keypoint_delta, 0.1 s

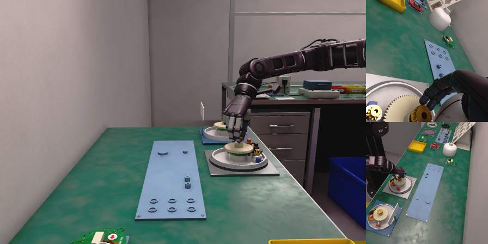R 160 251 825, 0 100 1, -60 1 -80, 30, tips 13 18 104, 20 60 105, 6 61 105, -8 34 53, -18 34 46. Base. Camera 332, 0 24 97, 100 1 0

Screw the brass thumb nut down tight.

R500501500477500499522499497t500504500i500496500m500495500r500500502l501499503
